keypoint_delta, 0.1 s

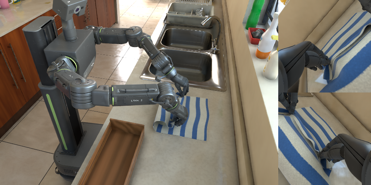R 158 684 662, -17 97 16, 98 16 7, 0, tips 12 37 105, 17 43 106, 3 44 107, -11 38 102, -23 40 92. L 214 684 831, 17 98 -5, -91 18 38, 0, tips 12 -41 104, 19 -39 105, 3 -41 107, -10 -38 103, -23 -39 92. Base. Camera 723, 0 63 78, 100 0 0

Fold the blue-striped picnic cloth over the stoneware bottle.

R500500500496500500505501501t503519493i500489495m501492496r500501500l500500500 L500500500t503486494i498509496m501507496r500499500l500499500 B500500500
